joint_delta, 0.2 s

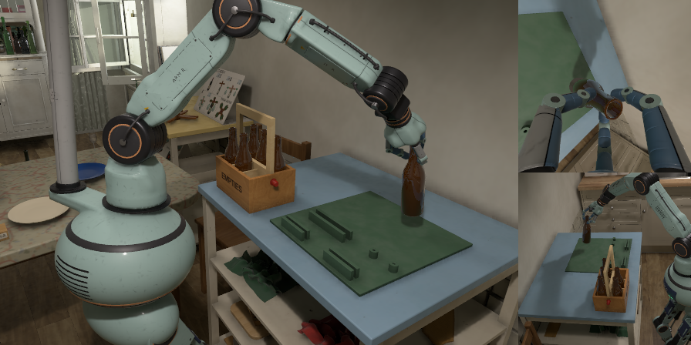R joints 66 33 85 60 42 -28, 384 -569 249, 65 -22 -73, 8 -93 35, 26, tips 0 -23 146, 16 9 145, -19 10 146. Torso joints 292. Base. Camera -635 -735 596, 78 49 -39, 53 -85 1

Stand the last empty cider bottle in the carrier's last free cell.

R501421606502518448485t500511495i490495496m515489492 B500500500
